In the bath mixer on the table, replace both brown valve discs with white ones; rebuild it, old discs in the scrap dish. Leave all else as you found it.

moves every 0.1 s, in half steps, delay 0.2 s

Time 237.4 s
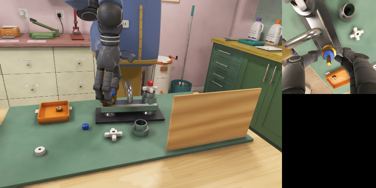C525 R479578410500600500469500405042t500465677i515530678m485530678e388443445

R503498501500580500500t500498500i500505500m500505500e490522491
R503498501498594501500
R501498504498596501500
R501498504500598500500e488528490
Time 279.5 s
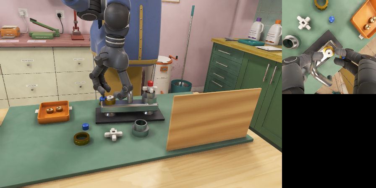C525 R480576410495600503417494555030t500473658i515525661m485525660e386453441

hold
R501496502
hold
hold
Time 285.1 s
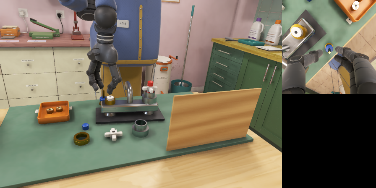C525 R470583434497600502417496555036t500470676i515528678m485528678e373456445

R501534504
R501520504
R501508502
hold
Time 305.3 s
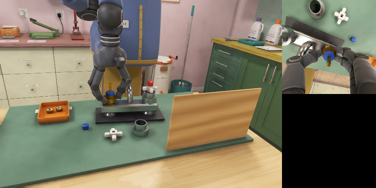C525 R480579410500600500406500467038t500468676i515528678m485528677e382456441

R501498504500592500500
R501498504500594500500e496514495
R501498504500596500500
R503496503500598500500
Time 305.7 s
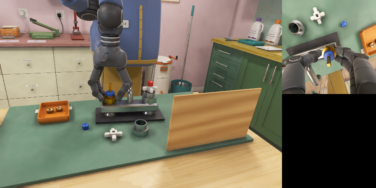C525 R480579410500600500406500535037t500468676i515528678m485528678e381457440

R503496503500600500500e495522493
R503498503500598500500
R503498503500598500500
R503496503500598500500e494522494
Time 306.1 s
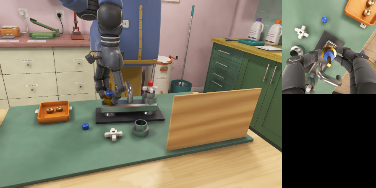C525 R479579410500600500446500584037t500468676i515528678m485528678e380460439

R503496503500598500500
R503498503500598500500e496518495
R503498501500574500500
R503496501500534500500
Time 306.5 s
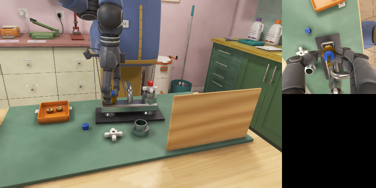C525 R479579410500600500515500599037t500468676i515528678m485528678e379464438

hold
hold
R505496502500496500500t500513496i500489497m500489497e503494501
R505496502500494500500t500504499i500497499m500497499e506482504
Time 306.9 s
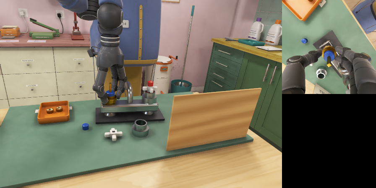C525 R479579410500600500547500588037t500468676i515528678m485528678e379465438

R503496501500492500500t500499500i500501500m500501500e506478506
R503498501500490500500t500498500i500502500m500502500e506480506
R503498501500488500500t500497500i500503500m500503500
R503496501500480500500t500496500i500505500m500505500
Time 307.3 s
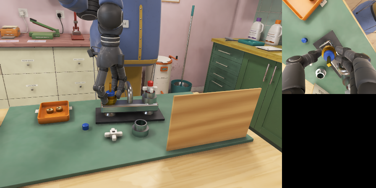C525 R480579410500600500544500590040t500466676i515529678m485529678e380462439

R501496502500450500500t500495500i500507500m500506500
R501498504498420501500t500498500i500505500e501488504
R501498504498404501500
R501496504500402500500t500501500e504484505
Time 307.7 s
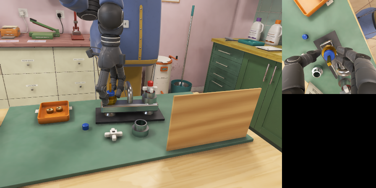C525 R480579410500600500526500597050t500462676i515534678m485534678e381460439

R503496501500404500500
R501498502500406500500e498502501
R501498502500408500500
R501498502500406500500
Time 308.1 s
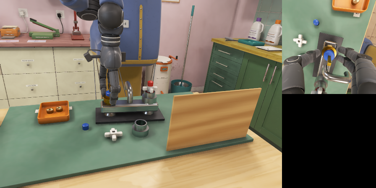C525 R480579410500600500449500586052t500462676i515537678m485536678e382456441

R501496504500402500500e506484504
R503496503500400500500
R501496504500402500500
R501498502500402500500e506484506
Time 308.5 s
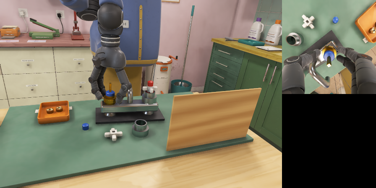C525 R480579410500600500409500541052t500462676i515537678m485536678e383454441

R501498502500402500500
R501496502500402500500
R501496504500400500500e509480507
R501496502500400500500t500504500i500495500m500495500
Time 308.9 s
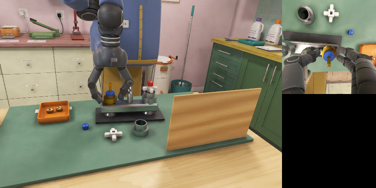C525 R480579410500600500408500461052t500462676i515537678m485536678e385449443

R503496503500402500500
R501498504500412500500t500504500i500495500
R501498502500442500500t500504500i500495500m500496500e506490504
R501498502500474500500t500499500i500495500m500496500
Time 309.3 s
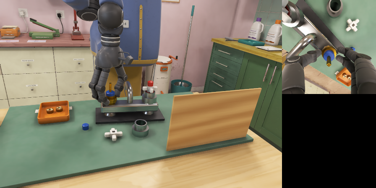C525 R480579410500600500457500410045t500465676i515533678m485532678e387444445

R501496502500496500500i500495500m500496500
R501498502500516500500i500499500m500501500e488520491
R501498504500552500500t500507499i500496499m500497499e476548481
R501498504498582501500t500514497i500491497m500490497
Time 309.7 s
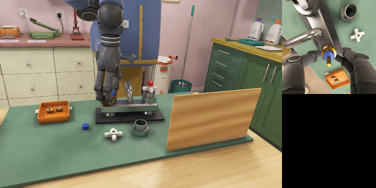C525 R480579410500600500474500403042t500465676i515529678m485530678e388443445

R499498503500596500500t500520494i500485495m500484495
R501498504500600500500m500485496
R501496504500600500500t500519494i500485495m500485496
R501496504501600502500e495520491
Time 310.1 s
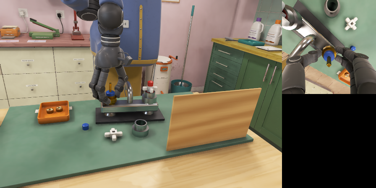C525 R480579410501600500430500428038t500468676i515527678m485529678e384451442

R501498504501598502500
R501498504498594501500e495518493
R502496506498592501500e497504499
R502496506500594500500e502502499
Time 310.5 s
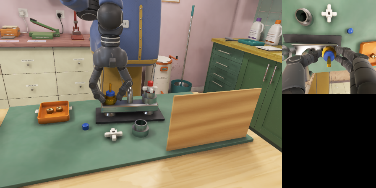C525 R480579410500600500400500493037t500468676i515527678m485529678e382456441

R502498506500598500500
R504498505500598500500
R503498503501600502500e497518492
R504496505501600502500
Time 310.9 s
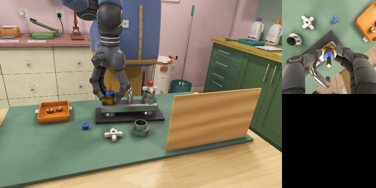C525 R479579410501600500419501559037t500468676i515527678m485529678e381457440

R504496505500598500500
R503498503500598500500e494522494
R505496502500600500500
R505496502500600500500
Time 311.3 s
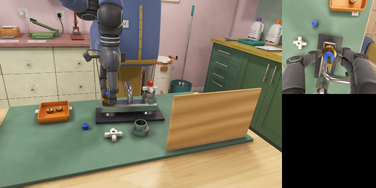C525 R479579410500600500478500598037t500468676i515527678m485529678e380461439

R505498502500574500500e496514495
R505496502500534500500
hold
hold
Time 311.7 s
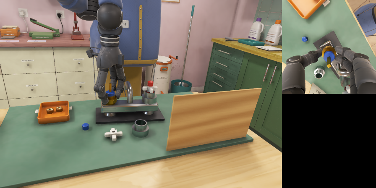C525 R479579410500600500545500589037t500468676i515527678m485529678e379464438

R501498502500500500500
hold
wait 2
R505496502500496500500t500515496i500488497m500488497e503494501
R507496502500494500500t500506499i500495499m500495499e503486503
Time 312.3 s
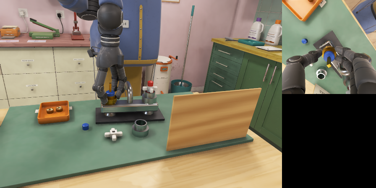C525 R479579410500600500546500589037t500468676i515527678m485529678e379464438

R506496500500492500500t500499500i500501500m500501500e508482504
R504496501500492500500t500498500i500502500m500502500e506484504
R504498501500490500500t500497500i500503500m500503500e503488503
R503498503500482500500t500496500i500503500m500504500e499494503
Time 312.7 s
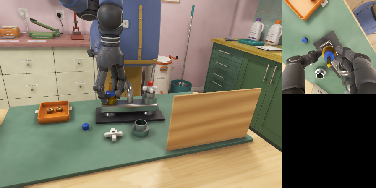C525 R479579410500600500542500591041t500466676i515529678m485531678e381460439

R501498504500452500500t500496500i500507500m500505500
R501496504500420500500t500498500i500507500e501490504
R501496502500406500500i500504500
R503496501500408500500m500501500
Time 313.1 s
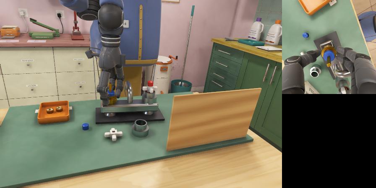C525 R480579410500600500518500598050t500462676i515534678m485535678e381458440

R501498502500408500500
R501498502500404500500
R501498504500402500500
R503496503500402500500
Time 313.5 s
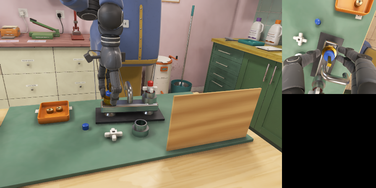C525 R480579410500600500451500587052t500462676i515537678m485536678e382455441

R503496501500402500500e506486506
R501496502500402500500
R501496504500400500500
R501496504500400500500e508482505
